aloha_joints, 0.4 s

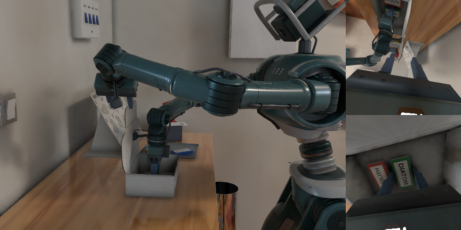R joints 76 11 -92 76 -105 81 -112, 500 -5 23, 5 1 -100, -3 -100 -1, 50. L joints 94 35 -78 61 -51 81 -65, 587 124 297, 0 -75 -66, 100 -3 2, 44. Torso joints 432. Base. Camera 387 1220 480, 4 -98 -19, -100 -5 1
[1.633, 0.604, -1.367, 1.058, -0.890, 1.408, -1.128, 0.40, 1.331, 0.194, -1.600, 1.324, -1.830, 1.414, -1.960, 0.46, 0.432, 0.000, 0.000, 0.000]

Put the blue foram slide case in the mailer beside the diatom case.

[1.632, 0.605, -1.367, 1.059, -0.890, 1.408, -1.128, 0.40, 1.347, 0.200, -1.592, 1.340, -1.819, 1.431, -1.952, 0.46, 0.432, 0.000, 0.000, 0.000]
